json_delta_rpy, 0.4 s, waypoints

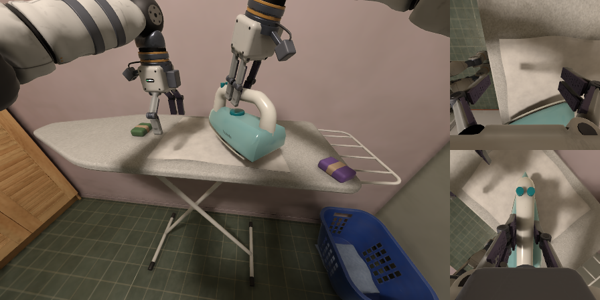R 546 -1 1051, 26 23 -94, 66 -75 0, 28. L 539 194 968, 0 0 -100, 100 -4 0, 120. Camera 154 6 1154, 82 6 -58, 7 -100 0

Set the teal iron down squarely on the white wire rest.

{"right": {"position": {"x": -0.6, "y": -5.8, "z": 3.5}, "rotation": {"roll": -0.1, "pitch": -0.3, "yaw": -1.0}, "grip": 0.01}, "left": {"position": {"x": -1.4, "y": 0.2, "z": -0.3}, "rotation": {"roll": 0.2, "pitch": 0.2, "yaw": 0.7}}}
